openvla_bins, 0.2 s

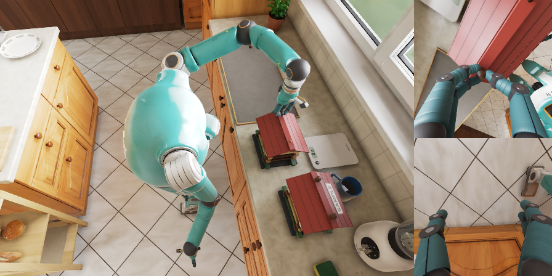R -80 660 1296, 1 50 87, -13 -86 49, 126, tips 0 -75 146, 12 74 147, -12 74 147. L 310 -107 929, 5 49 87, -79 55 -26, 5, tips 0 11 145, 12 -13 146, -12 -10 146. Base. Camera 1866, 0 -50 -86

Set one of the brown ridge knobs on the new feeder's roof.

128 128 128 128 128 128 255 128 128 128 128 128 128 128 128 128 128 130 131 128 128 128 0 128 128 128 128 128 128 128 128 128 128 128 128
